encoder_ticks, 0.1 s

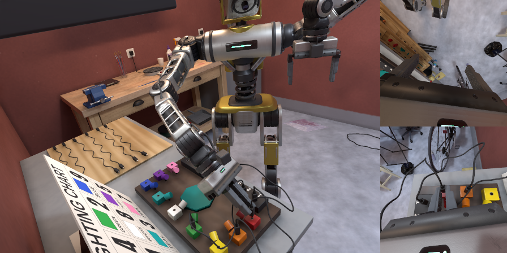R joints 70 11 -78 47 -78 44 -45, 640 22 77, 32 66 -68, 90 -43 0, 11. L joints -12 128 34 140 -53 73 -120, 262 219 260, 0 0 -100, 0 100 0, 110. Torso joints 466. Base. Camera 1038 44 524, -84 -27 -47, -23 96 -15
2849,2178,1157,2583,1162,2547,1540,11,1907,3501,2432,3640,1446,2877,679,110,466,0,0,2048

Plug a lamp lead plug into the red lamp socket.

2837,2170,1161,2563,1166,2542,1520,0,1905,3501,2432,3639,1445,2876,678,110,466,0,0,2048
